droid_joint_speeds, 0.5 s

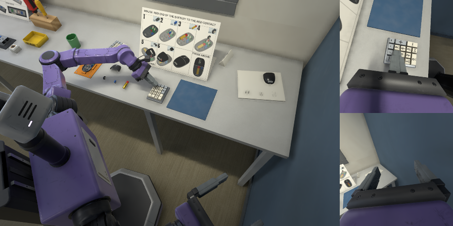R joints 0 77 -118 136 48 87 6, 411 -366 442, 100 3 -7, 3 -100 6, 94. L joints 126 92 52 117 92 61 -49, 493 311 55, 41 -51 -75, -78 -63 0, 0. Torso joints 614. Camera 281 -379 915, 19 49 -85, 88 -47 -6

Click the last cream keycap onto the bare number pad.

[0.00, 0.01, -0.01, 0.00, 0.00, -0.01, 0.01, 0.00, -0.05, -0.02, -0.06, -0.02, 0.03, -0.11, -0.02, 1.00, 0.000]
